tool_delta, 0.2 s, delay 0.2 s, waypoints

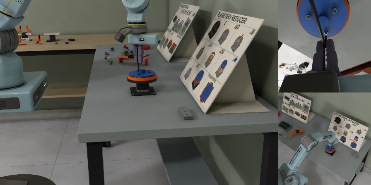R -8 226 1131, 0 100 0, 91 0 -42, 3. Camera 349, -1 29 96, 100 2 0

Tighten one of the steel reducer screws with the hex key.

R497499500500500398497
